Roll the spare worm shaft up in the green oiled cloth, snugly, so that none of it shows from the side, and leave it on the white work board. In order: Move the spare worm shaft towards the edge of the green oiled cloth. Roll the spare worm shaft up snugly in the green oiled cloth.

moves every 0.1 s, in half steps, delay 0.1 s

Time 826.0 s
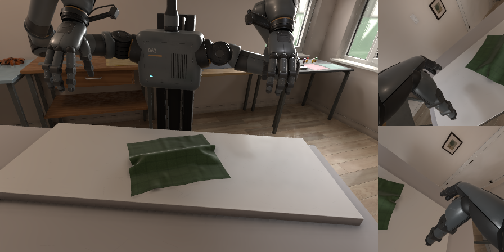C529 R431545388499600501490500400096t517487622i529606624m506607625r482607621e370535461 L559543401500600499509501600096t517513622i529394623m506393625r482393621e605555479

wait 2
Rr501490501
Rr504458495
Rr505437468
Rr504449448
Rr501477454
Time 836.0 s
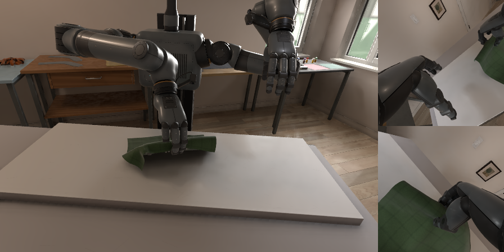C529 R496581371501600496526496403024t515523623i525563625m506565626r486543556e407528437 L559543401500600499509501600096t517513622i529394623m506393625r482393621e605555479

R498404428498522500500
R498402428498522500500
R497408432500520500500
R498420440500518500500
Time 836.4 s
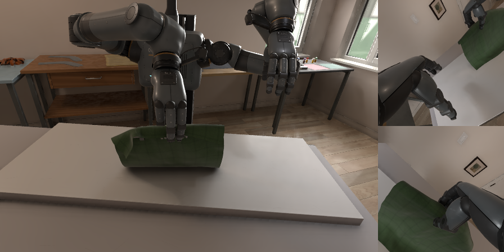C529 R495561355500600496509496401024t515523623i525563625m506565626r486543556e420521436 L559543401500600499509501600096t517513622i529394623m506393625r482393621e605555479

R498438454498516500500
R498456468498512500500
R496474482498506500500
R497486494
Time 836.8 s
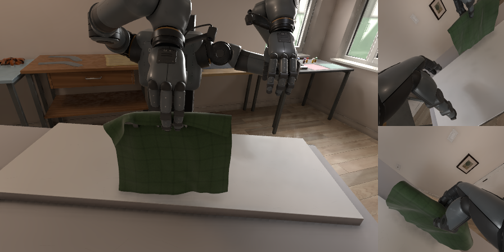C529 R495549346500600496499496400024t515523623i525563625m506565626r486543556e435517437 L560544401500600499509501600096t517513622i529394623m506393625r482393621e605555479

hold
hold
hold
R499510510
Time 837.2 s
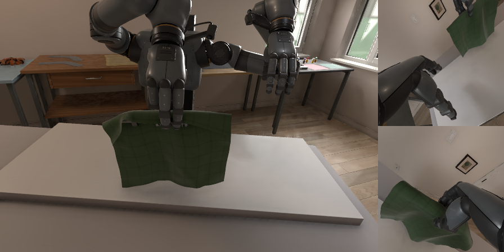C529 R495549345500600495499495400024t515523623i525563625m506565626r486543556e436517437 L559544401500600499509501600096t517513622i529394623m506393625r482393621e605555479

R501526522
R500544542
R498556563
R499560585
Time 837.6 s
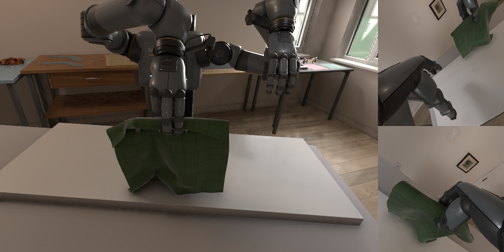C529 R495557351500600495499495400024t515523623i525563625m506565626r486543556e429518437 L560544400500600499509501600096t517513622i529394623m506393625r482393621e605555479

R502558601
R502556607
R502556605
R502560601
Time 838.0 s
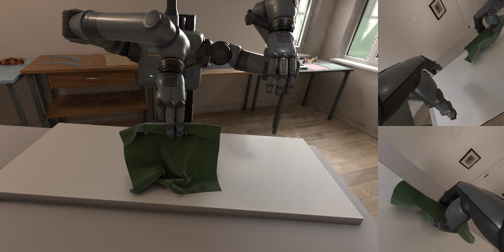C529 R495570373500600495499495400024t515523623i525563625m506565626r486543556e415518437 L559544401500600499509501600096t517513622i529394623m506393625r482393621e605555479

R501566599
R503568596
R503566593
R503562584
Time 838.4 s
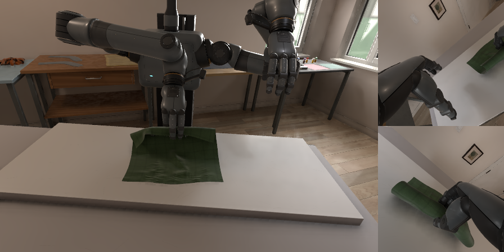C529 R495585394500600495499495400024t515523623i525563625m506565626r486543556e409519438 L559544401500600499509501600096t517513622i529394623m506393625r482393621e605555479

R502554574
R501542554
R499528536
R499516520
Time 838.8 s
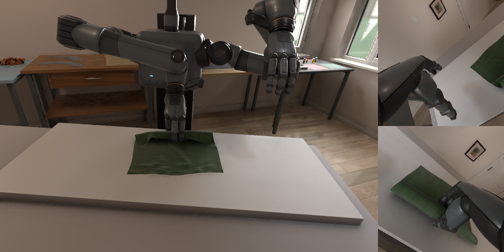C529 R495597408500600495499495400024t515523623i525563625m506565626r486543556e410522437 L559543401500600499509501600096t517513622i529394623m506393625r482393621e605555479

R500508512
hold
hold
hold
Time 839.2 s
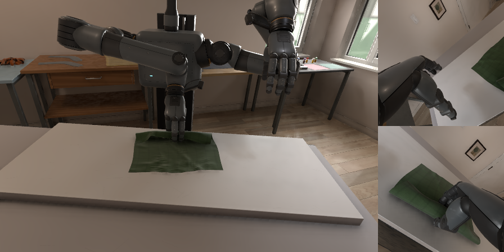C529 R495598410500600495499495400023t514523623i525563625m506563626r486543556e410523437 L559543401500600499509501600096t517513622i529394623m506393625r482393621e605555479

R500506500t506538486m500479490
Rt505529491i499488495m500487493r500499503
Rt503509498i500503499m500502498r500499505
Rt503494500i501514500m500513499r500498509
Rt503491500i501515500m500514499r500498508
